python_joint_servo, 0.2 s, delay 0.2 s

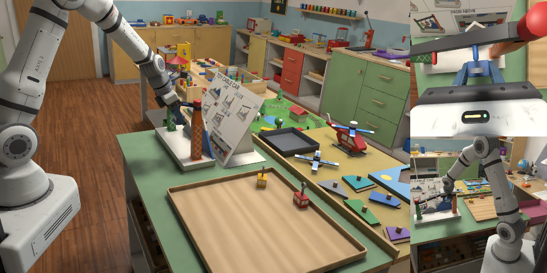R joints 30 24 112 -28 23 48, 530 -320 184, 25 -35 -90, -82 -58 0, 43. Torso joints 486. Base. Camera -596 -618 668, 89 15 -43, 19 -98 4
arm.servo_j([0.527, 0.418, 1.959, -0.487, 0.399, 0.846])
arm.gripper.move(0.043)
torso.move(0.486)
base.move(0.000, 0.000, 0.000)

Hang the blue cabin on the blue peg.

arm.servo_j([0.538, 0.444, 1.921, -0.464, 0.406, 0.813])
arm.gripper.move(0.034)
